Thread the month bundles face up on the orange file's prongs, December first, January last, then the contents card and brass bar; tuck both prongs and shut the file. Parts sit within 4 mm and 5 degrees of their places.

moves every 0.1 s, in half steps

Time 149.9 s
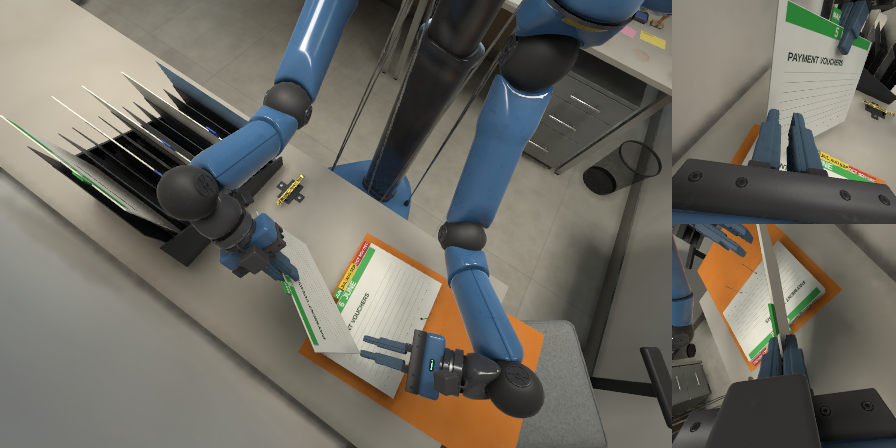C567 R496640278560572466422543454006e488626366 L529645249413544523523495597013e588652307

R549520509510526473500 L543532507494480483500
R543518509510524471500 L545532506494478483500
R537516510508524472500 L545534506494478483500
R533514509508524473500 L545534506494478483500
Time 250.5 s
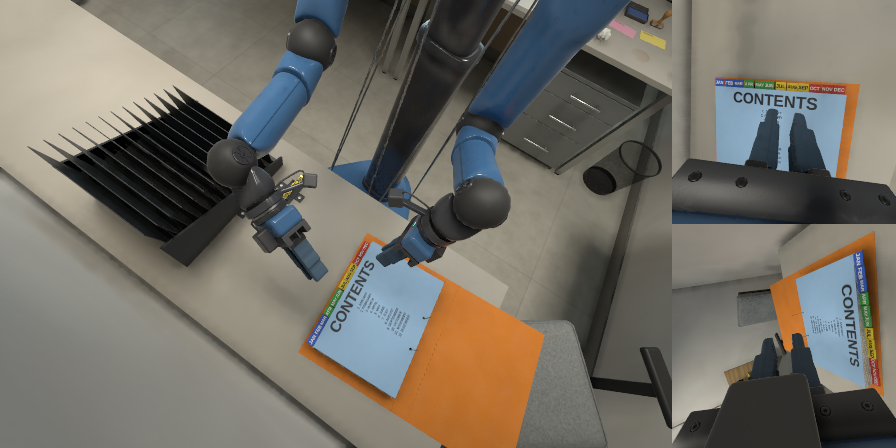C567 R506632278561548437460587528017e499609390 L539647293463592491560531574017e594627362

R485504499504498501500 L457524547496532491500
R487502497504498501500 L457522547496534491500
R487502497504496501500 L457522547496534493500
R485502497504496501500 L457522547496534493500
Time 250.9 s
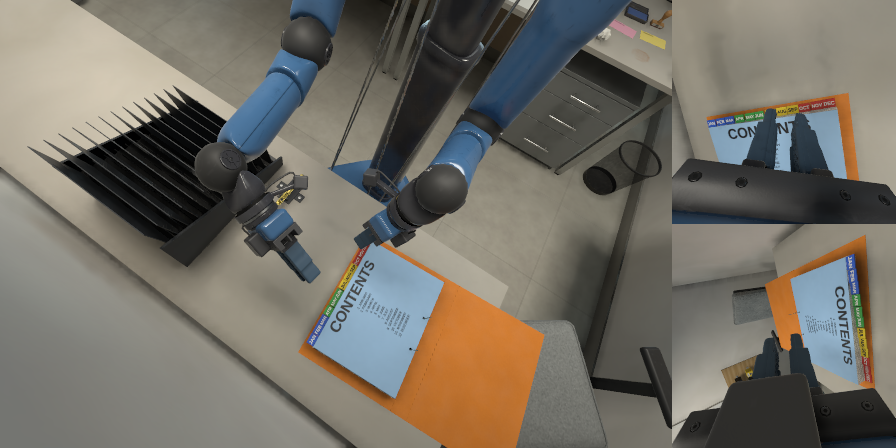C567 R503633277562551440459586530016e497606387 L530652303468595497578529555020e595627364

R485502497504498501500 L459522546496534491500
R485502497504498501500 L459522546496532491500
R485502499504496501497 L457524547496532493503
R485502499504496501497 L457522547496534493500
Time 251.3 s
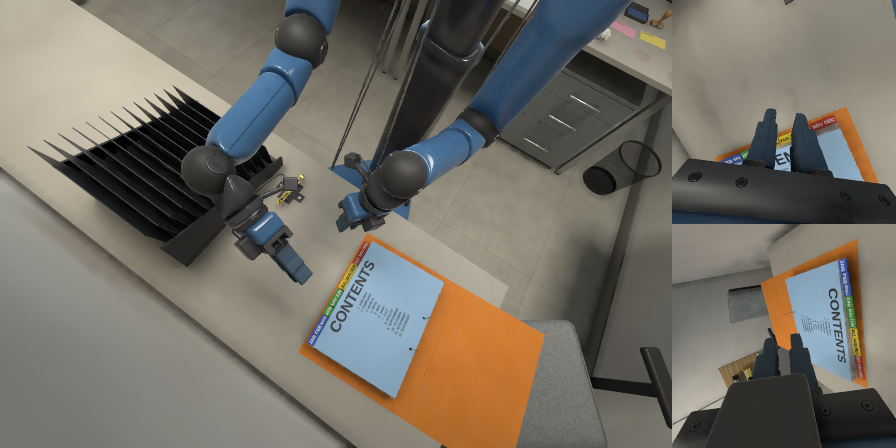C567 R499633277563553444457585532016e494603384 L521658314474597501591524532020e594627363

R485502497 L458522549496534491500
R485502495503498503500 L457524547496534491500
R485502497505496503500 L457524547496534491500
R485502497504496501500 L458522549496534491500
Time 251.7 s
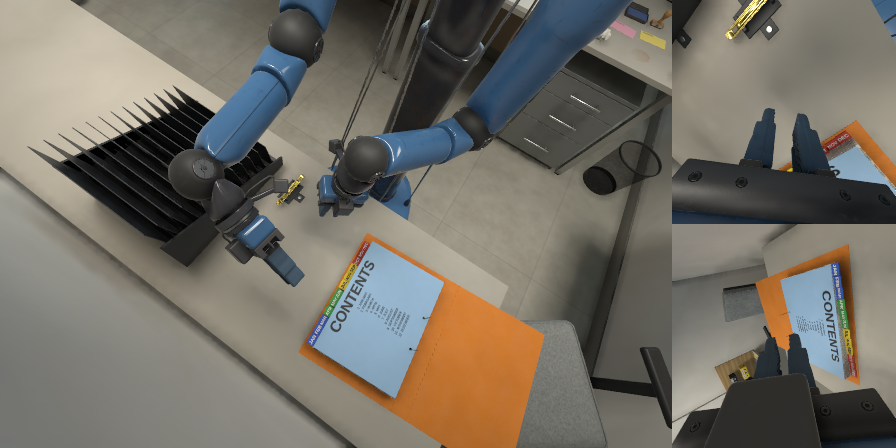C567 R496634276564555446456583533013e492599381 L511663325482598503598518507023e590626361

R485502497504498501500 L456524549496536491500
R483502498504498501500 L454524550496536491500
R483504498504496501500 L454524552496536491500
R483502498504496501500 L454526550496536491500
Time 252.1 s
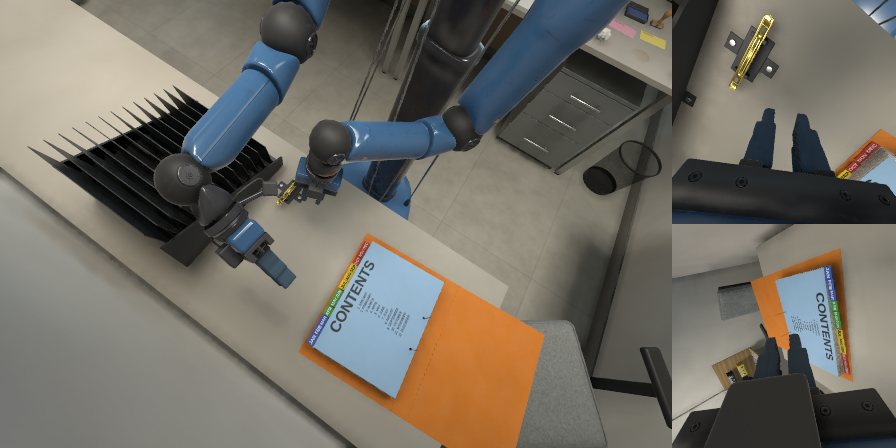C567 R492635275565557450454582534013e489595377 L501669336491600503597510479023e582625360

R483502498505496503500 L452526550496536493500
R485502495505496503500 L455524547496536493500
R487502497504498501500 L461520544496534491500
R487502499504498501500 L466518539496530493500
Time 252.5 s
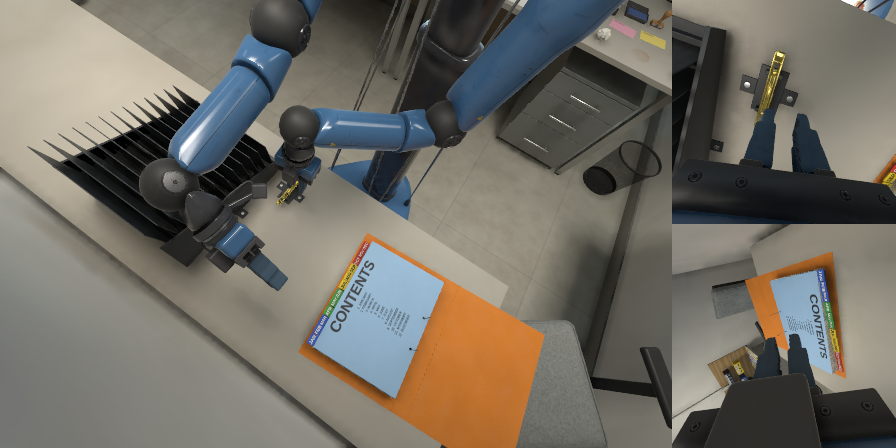C567 R489636275565560453453580536013e486588373 L492674346498600501588502453023e573623360

R490500500 L472514531497524495500
L484506518499514496500
R500500500
hold
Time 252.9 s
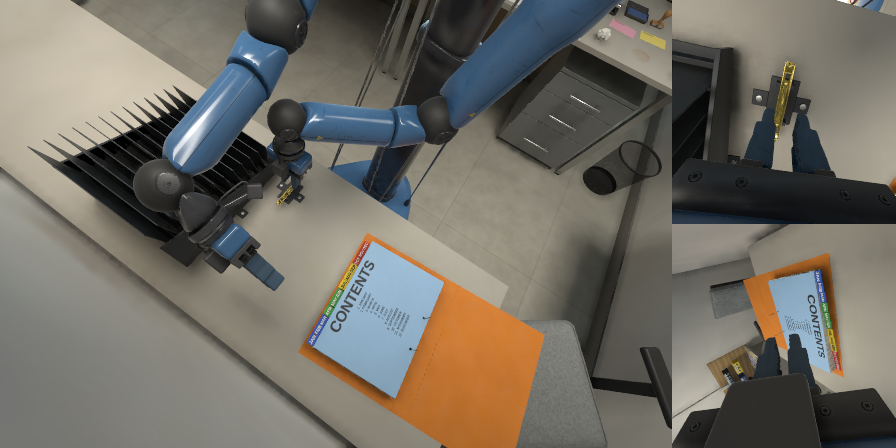C567 R488636275566560454452580537013e485586372 L489676349501600500584499446023e568622361

R502500500
hold
L500500500
hold
R500502500 L500500500
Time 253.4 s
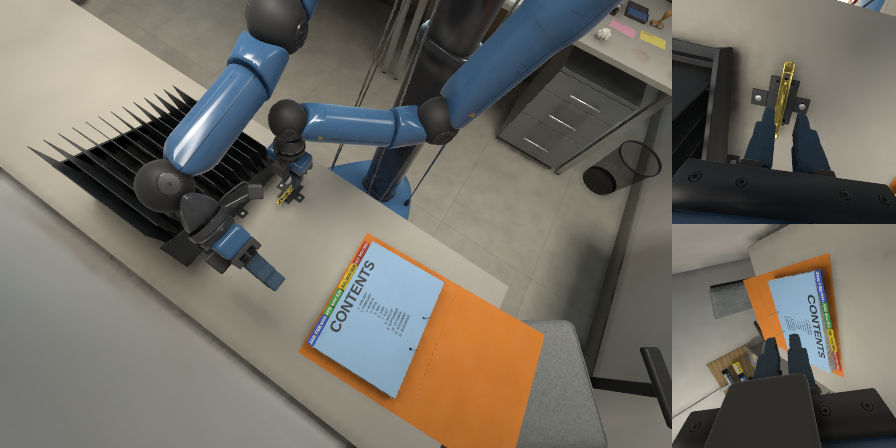C567 R488636275565560454452580537013e485586372 L489676349500600500584500446023e568622361

hold
hold
R500498500
hold
L500508500
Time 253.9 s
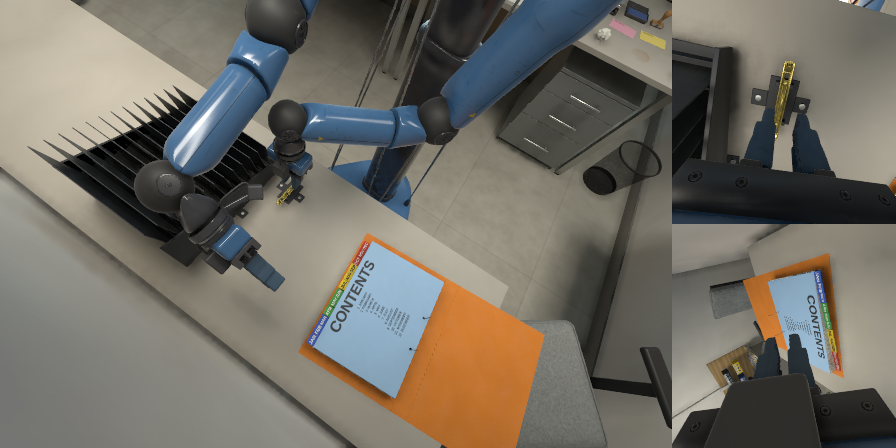C567 R488636275565560454452580537013e484586372 L489676349500600500584500446023e568622361

L498526500
L497536503
L497534503
L498530500498502502500
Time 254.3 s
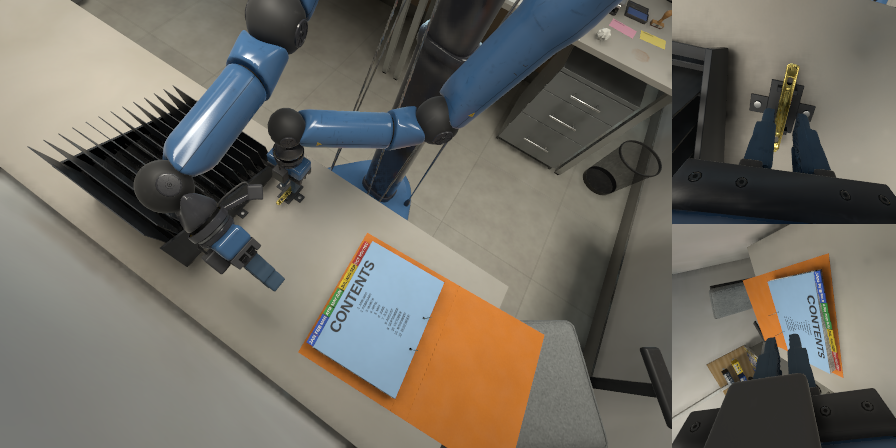C567 R488636275565560454452580537013e484586372 L489682349500600500584500446023e568622361

L500524500
L500518502500500500500
L500510500
L500506500
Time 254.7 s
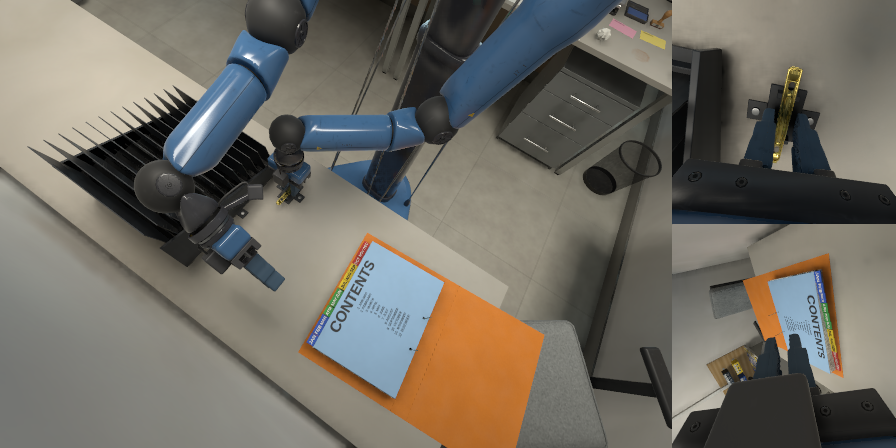C567 R488636275565560454452580537013e484586372 L488687349500600500584500446023e567622361

L500502500
hold
L500498500500500500478
hold
hold
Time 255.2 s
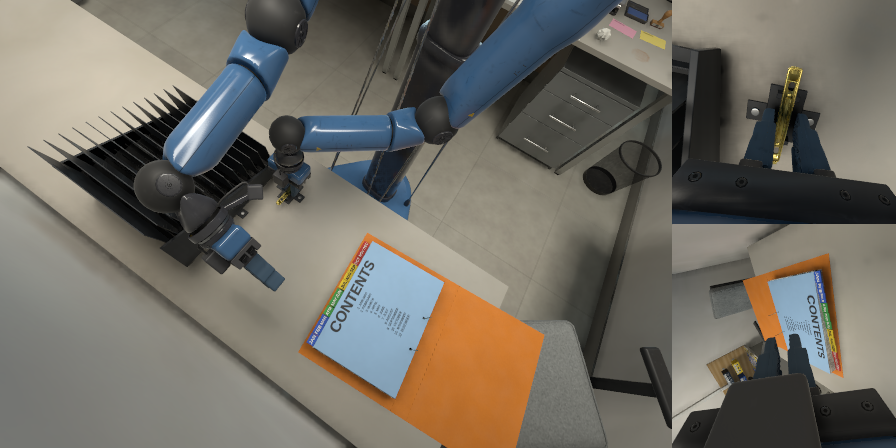C567 R488636275565560454452580537013e484586372 L488687349500600500584500446023e567622361

hold
hold
hold
L500498500
L500488500
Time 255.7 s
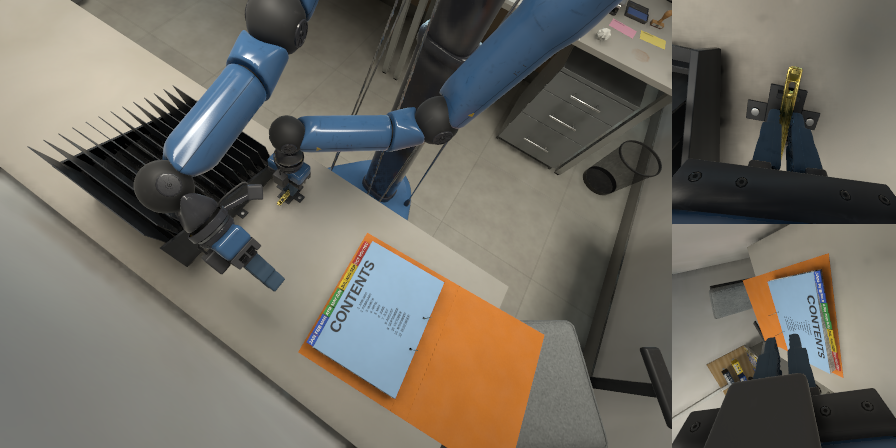C567 R488636275565560454452580537013e484586372 L488687349500600500584500446013e567622361

L500474502
L502458502
L500448500
L500464500
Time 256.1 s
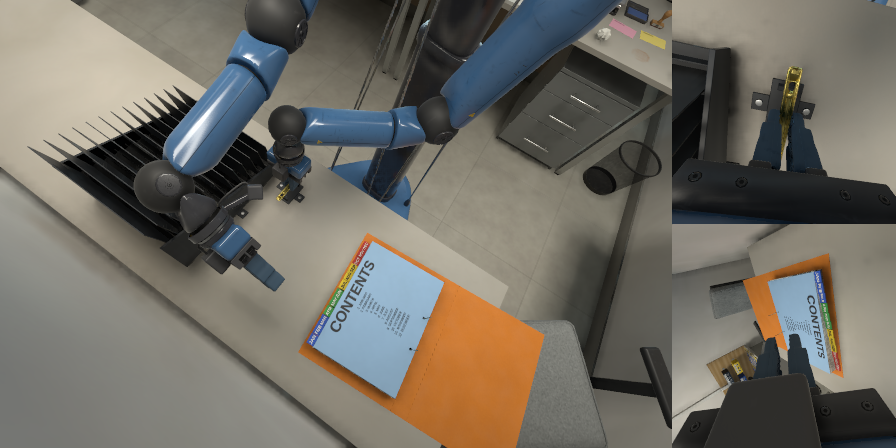C567 R488636275565560454452580537013e484586372 L489678349500600500584500446013e568622361

hold
L500498500
hold
B500501500
B499508500
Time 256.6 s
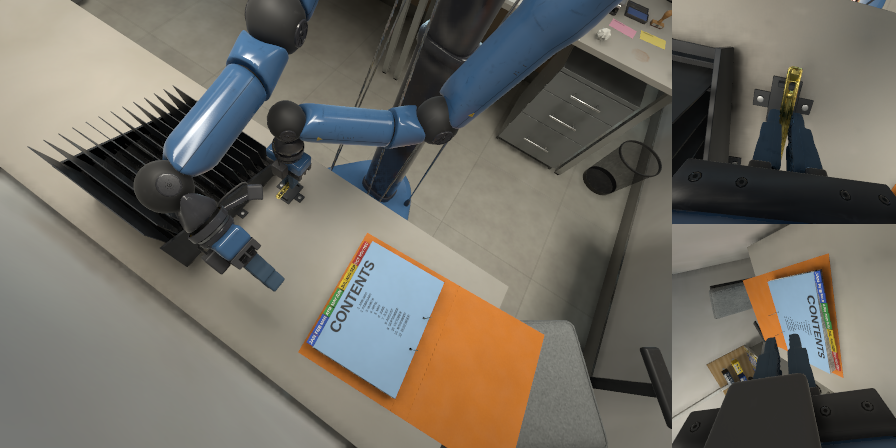C567 R488636275565560454452580537013e485586372 L489677349500600500584500446013e568622361

B496520500
B494532500
B493539500
R513500493502498502500 B493541500
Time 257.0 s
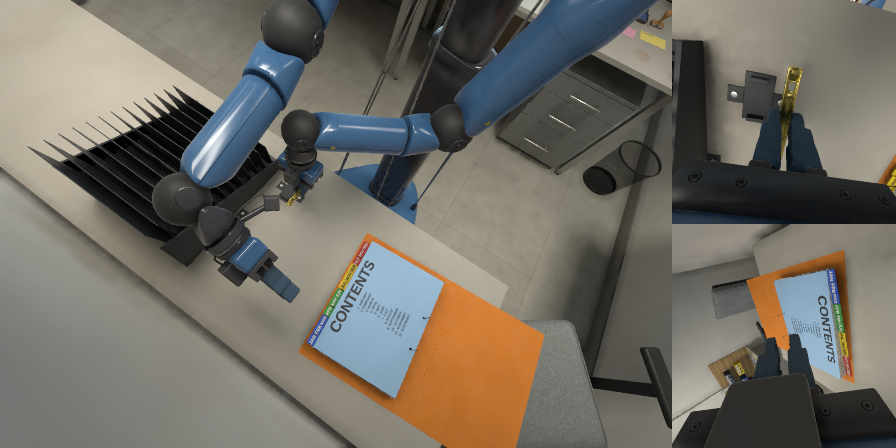C567 R497636268566560454452580536013e495586365 L498677343500600499584499445013e578622354

B493537500
R498498500500500500500 B495527500
B497514500
hold
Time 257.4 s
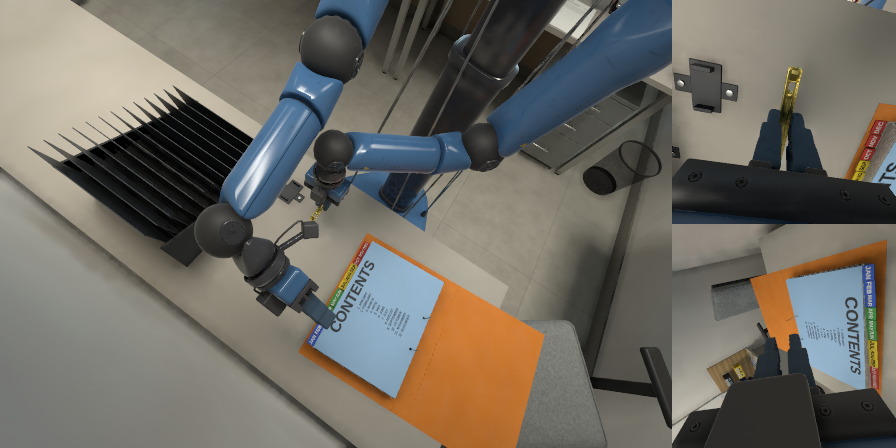C567 R511636259565561455451579537013e505585357 L511677334499600500584501446013e589622347

hold
hold
hold
hold
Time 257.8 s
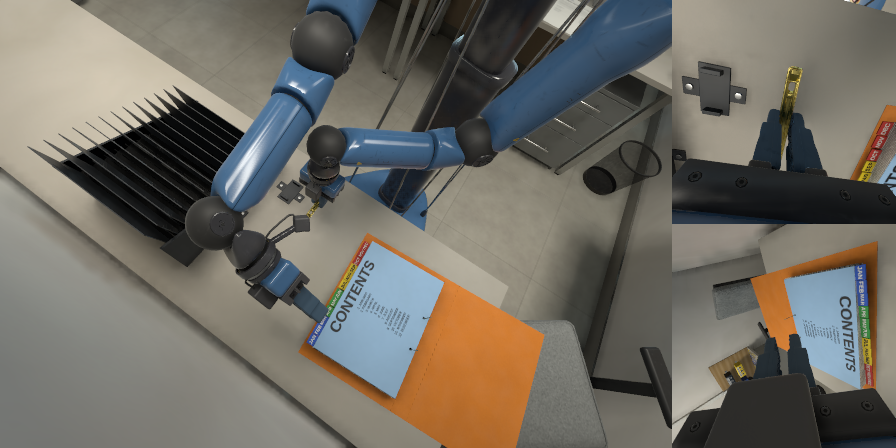C567 R507636262566560455452580537013e505585358 L508677337500600499584499445013e588622348

hold
hold
hold
hold
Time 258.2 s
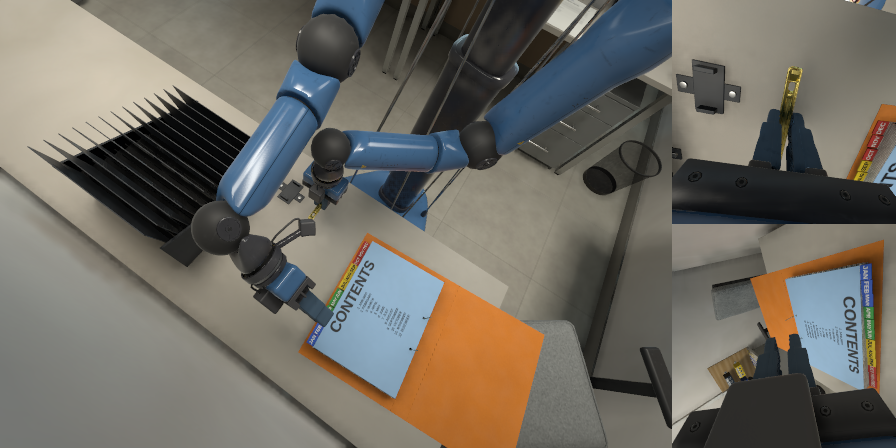C567 R509636261566561455452580537013e505585357 L510677335500600500584500446013e589622347

R499500504500500500497 L500500498
R508510506 L514496482
R517520512502498502500 L532492462
R527528518503498503496 L547490444500500502500
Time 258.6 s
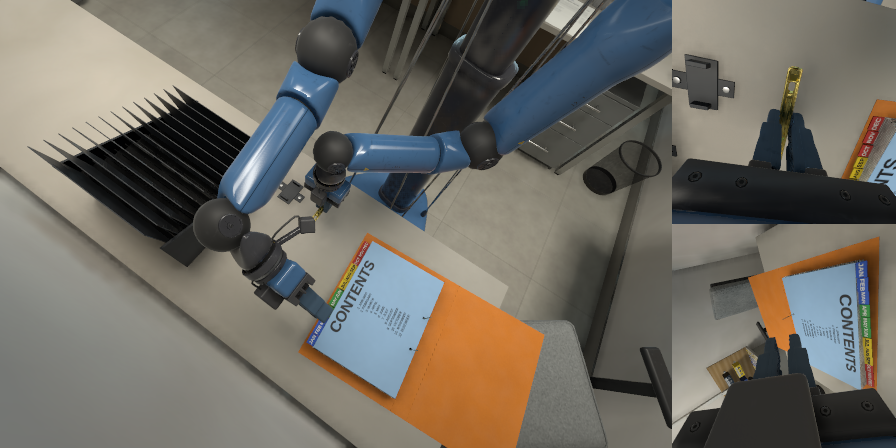C567 R510638263566561456451579537010e506587359 L512676332500600500584500445013e591623347

R530534524503498505500 L555488434
R533538527503498505500 L559488427
R535540529503500505500 L562488420498498500500
R540544530503500505500 L565488417
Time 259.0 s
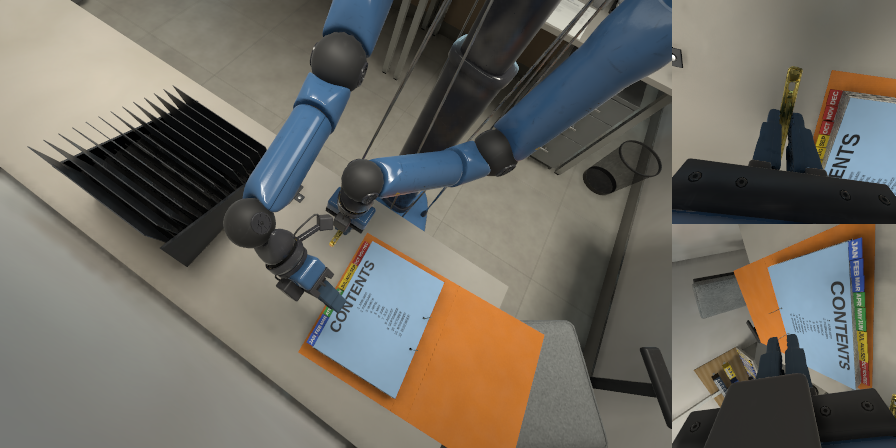C567 R518646268564565458448576539009e512597365 L525673315498600500584501446013e599625345

R542544529505500505500 L567488415
R543544527505500505503 L566490413
R545544527506500507491 L566490411498498498500
R547542528504500507500 L564490411
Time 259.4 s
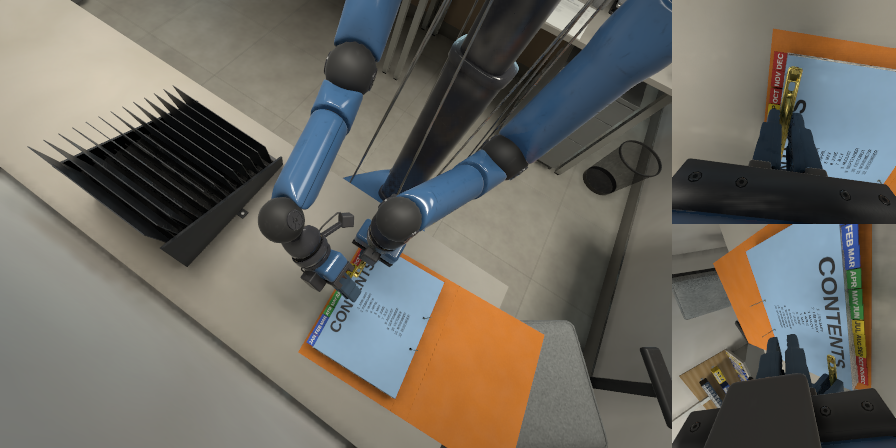C567 R527656274560569461445572542009e519605371 L539671296498600500585501447013e604625342

R550542530504502507500 L562490412500498498500
R550542530503502505500 L558490411500498498500
R550540530503500505500 L552492414500496498500
R549540528504500507500 L547494417
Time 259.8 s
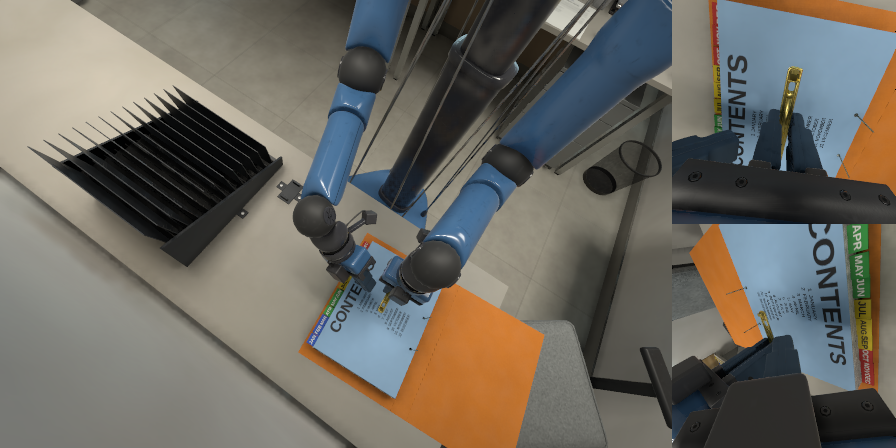C567 R538666280557573462441568544000e526612379 L551669277499600500586501448013e603624336

R549540524503500505500 L542496423500498498500
R542540521501500504500 L538498432500498498500
R533540519501500504500 L537500444500498498500
R519540512 L538502460
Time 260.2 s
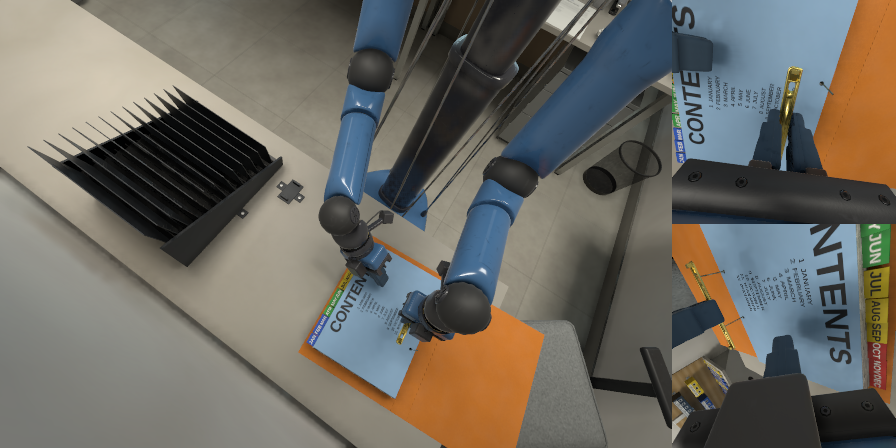C567 R548675285554576463439565545000e531615384 L560669261500600500586500450013e602622328

R505540505 L535504474
R500530500 L522504487
R500518500
R500510500
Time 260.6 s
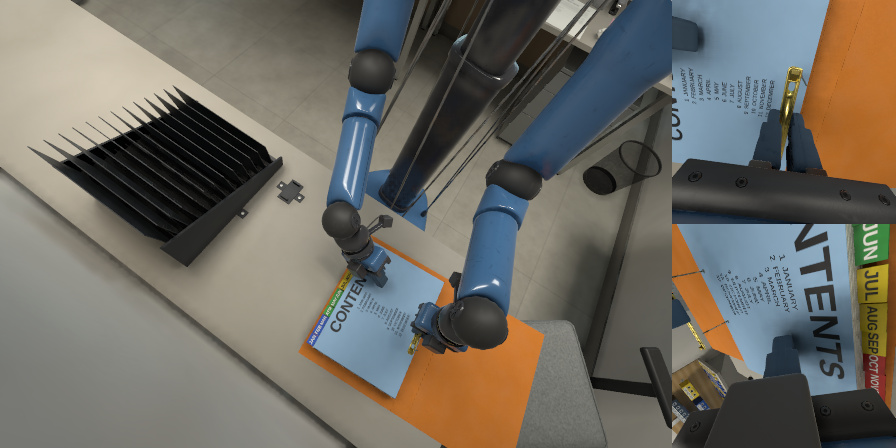C567 R548681285554576463439565545000e531615382 L565670257500600500586500450013e603622327

R500506500
hold
hold
hold
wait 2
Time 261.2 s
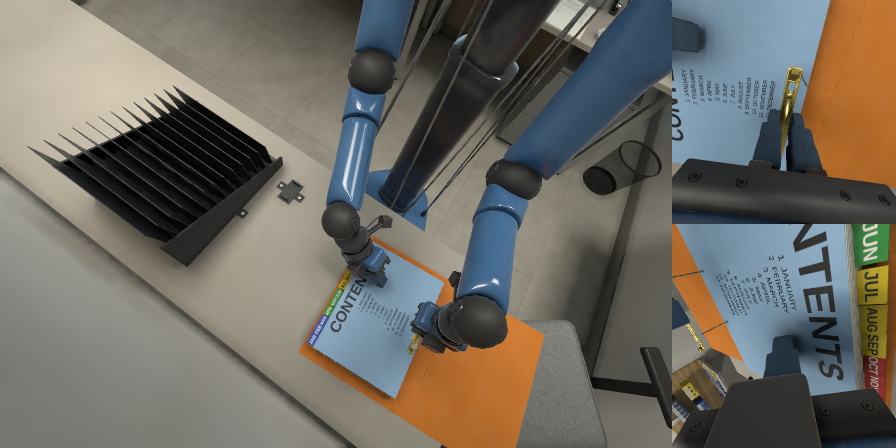C567 R548682285554576463439565545000e531615382 L565670258500600500586500450013e603622327

L500500498
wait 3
L511504493
L520508489
L518508490
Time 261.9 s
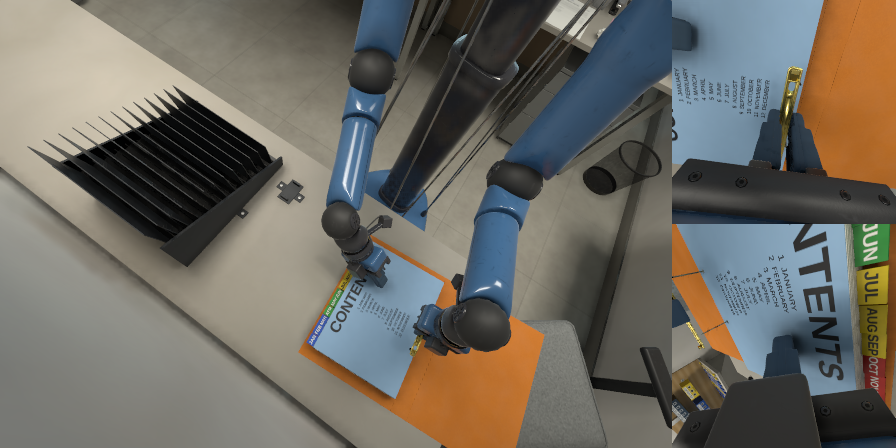C567 R548682285554576463439565545000e531615382 L567671256500600500586500450013e604622327

L511508493
L505510497
L502514498
L500524498
